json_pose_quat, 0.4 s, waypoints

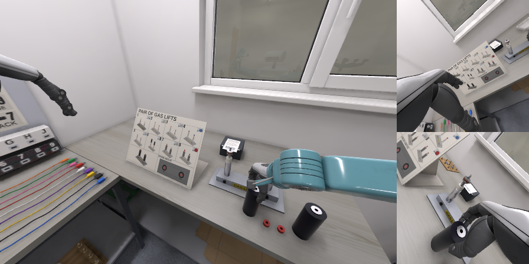R 548 -111 115, 0 0 -100, 99 10 0, 50, tips 15 13 125, 24 78 125, 7 77 126. L 380 364 398, 0 0 -100, -100 0 0, 96, tips 15 12 123, 21 -106 124, 4 -106 125. Base. Head 12 29. Camera 219 19 500, 86 18 -48, 21 -98 0
{"right": {"position": [0.548, -0.111, 0.115], "rotation": [0.000, 0.669, 0.743, -0.001], "gripper": 0.050, "thumb": [0.015, 0.013, 0.125], "index": [0.024, 0.078, 0.125], "middle": [0.007, 0.077, 0.126]}, "left": {"position": [0.380, 0.364, 0.398], "rotation": [0.000, 0.707, -0.707, 0.000], "gripper": 0.096, "thumb": [0.015, 0.012, 0.123], "index": [0.021, -0.106, 0.124], "middle": [0.004, -0.106, 0.125]}, "base": [0.000, 0.000, 0.000], "head": [0.207, 0.504]}

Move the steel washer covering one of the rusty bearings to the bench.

{"right": {"position": [0.548, -0.111, 0.141], "gripper": 0.063, "thumb": [0.015, 0.007, 0.125], "index": [0.024, 0.085, 0.125], "middle": [0.007, 0.086, 0.126]}}
